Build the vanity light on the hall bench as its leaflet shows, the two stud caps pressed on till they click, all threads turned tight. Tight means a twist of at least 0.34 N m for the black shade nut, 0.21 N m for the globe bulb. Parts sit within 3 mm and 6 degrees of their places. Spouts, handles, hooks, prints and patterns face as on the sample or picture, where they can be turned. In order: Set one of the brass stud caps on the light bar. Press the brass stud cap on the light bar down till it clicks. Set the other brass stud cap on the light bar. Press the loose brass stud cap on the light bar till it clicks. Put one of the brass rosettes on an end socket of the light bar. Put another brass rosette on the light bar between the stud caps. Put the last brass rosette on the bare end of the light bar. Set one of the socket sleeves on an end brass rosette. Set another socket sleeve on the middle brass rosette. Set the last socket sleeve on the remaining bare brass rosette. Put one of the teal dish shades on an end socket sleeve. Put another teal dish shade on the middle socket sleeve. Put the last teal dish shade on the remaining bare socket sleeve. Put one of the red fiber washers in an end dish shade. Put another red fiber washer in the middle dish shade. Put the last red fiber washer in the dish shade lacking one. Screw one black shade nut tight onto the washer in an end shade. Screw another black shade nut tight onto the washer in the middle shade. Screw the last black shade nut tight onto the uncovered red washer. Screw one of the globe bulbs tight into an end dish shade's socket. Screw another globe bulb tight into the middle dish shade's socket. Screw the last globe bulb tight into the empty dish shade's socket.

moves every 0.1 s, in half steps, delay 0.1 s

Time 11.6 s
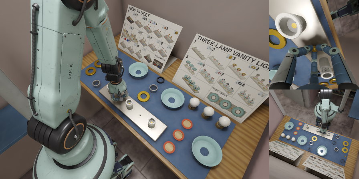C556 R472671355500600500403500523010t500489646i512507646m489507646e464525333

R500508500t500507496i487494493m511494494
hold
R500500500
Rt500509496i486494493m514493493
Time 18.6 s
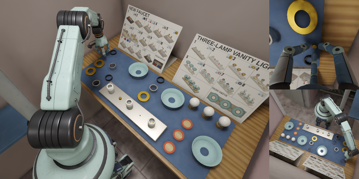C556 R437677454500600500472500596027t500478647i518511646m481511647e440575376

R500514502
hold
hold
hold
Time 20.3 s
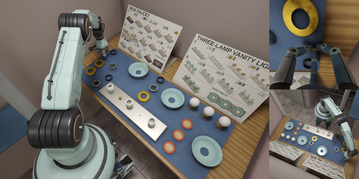C556 R437678453500600500472500596010t500488646i512507646m489507646e440575376

R522460455
R538460426t500510495i488493493
R547466410
R549474406t500508496i490494495m511494494
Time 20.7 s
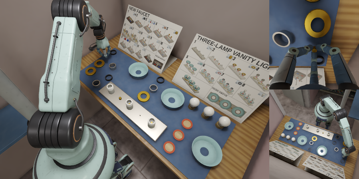C556 R444670439500600501472500596009t500488646i512507646m489506646e445557368

R549480404m510494494
R549482404i491495495
R549482402t500507497m509494495
R549484402i491495495
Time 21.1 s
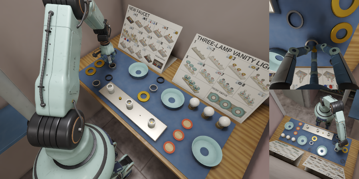C556 R455666418500600501472499596010t500488646i512507646m489507646e451541357

R549484404
R551484403
R551482403i492495496m508495496
R549484404t500507497i492496496m508496496
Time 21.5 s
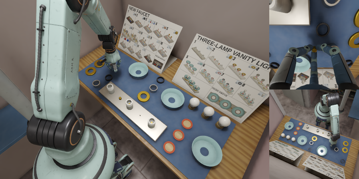C556 R465662397500600501472500596010t500488647i512507646m489506646e457531345

R549484404
R549484404t500506497i493496496
R549484402i493496497m507496496
R549484404
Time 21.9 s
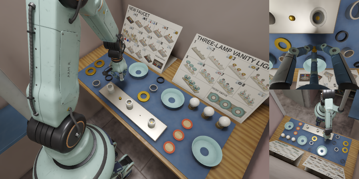C556 R476659376500600500471500596010t500488646i512507646m489507647e461523332

R549484404i493496497
R549484404
R551484403500500500500
R551486405
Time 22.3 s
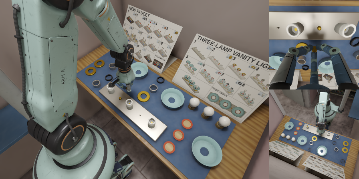C556 R487655355500600501471499596010t500488646i512507646m489507646e463517319

R551492405
R549502404
R547522412
R542540422
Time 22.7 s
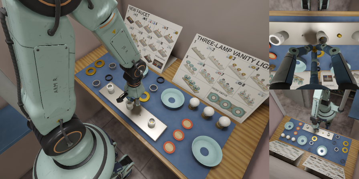C556 R497656335500600501471499596010t500488646i512507646m489507646e467516311

R527546451
R511540481
R502524496
hold
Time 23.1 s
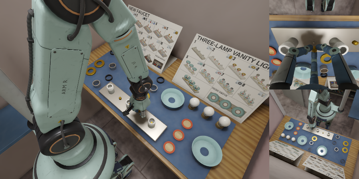C556 R500664328500600500471500596010t500488646i512507646m489507646e475520313

hold
hold
hold
R502504502
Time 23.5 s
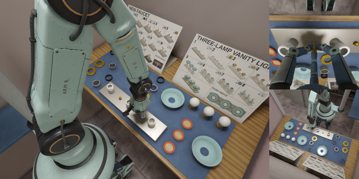C556 R500664328500600500471500596010t500488646i512507646m489507646e475520314

R502508500
R500510498i492496496
R500510498
R500512500
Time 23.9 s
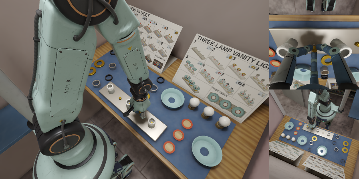C556 R501666328500600500471500596010t500488646i512507646m489507646e477521315

R500512500
R500510498
R500510498
R500512498
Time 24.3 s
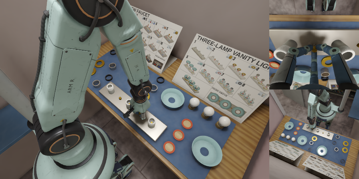C556 R501669328500600500471500596010t500488646i512507646m489507646e479523316

R500512500
R500512500500502500500
R500510500
R500510500
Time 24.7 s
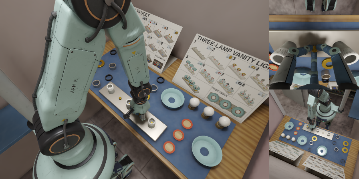C556 R501671328500600500472500596010t500488646i512507646m489507646e481524318

R500510500i492495495
R500508500
hold
Rt500507497i491495496m508495496
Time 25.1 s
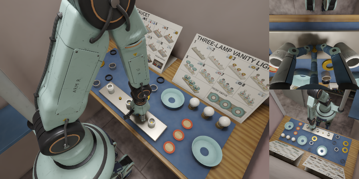C556 R501673328500600500472500596010t500488646i512507646m489507646e483526319

Ri490494495m509494495
Rt500506497i492495496m508495496
Rt500502499i497498499m503498499
Rt500499500i501501500m499501500
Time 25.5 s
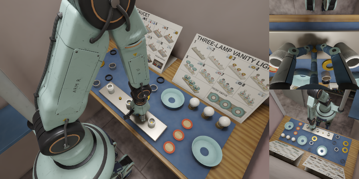C556 R501673328500600500472500596010t500488647i512507646m488507647e483526319

Rt500497500i503502500m497502500
Rt500496500i504502500m496503500
hold
Rt500496500i501501500
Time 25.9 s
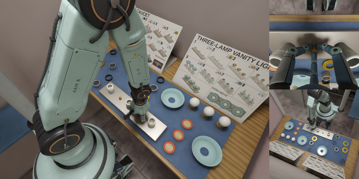C556 R501673328500600500472500596019t500484647i516509646m485509647e483526319

hold
R500498500
R500484500
R500470500
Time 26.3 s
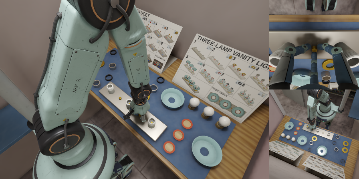C556 R501671328500600500472500596021t500481647i516509646m484510647e482524318

R500476500i501500500
hold
hold
hold
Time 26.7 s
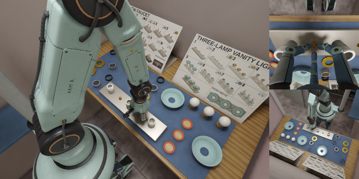C556 R501668328500600500472500596022t500481647i516509646m484510647e479522316

Rt500505500i496498500m504497500
hold
Rt500505500i496498500m505497500
Rt500505500i496498500m505497500
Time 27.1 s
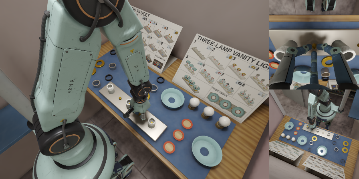C556 R501668328500600500472500596013t500486647i513508646m488507647e479522316

Rt500505500i496498500m505497500
Rt500505500i496498500m505497500
Rt500505500i496497500m505497500
Rt500505500i496497500m505497500
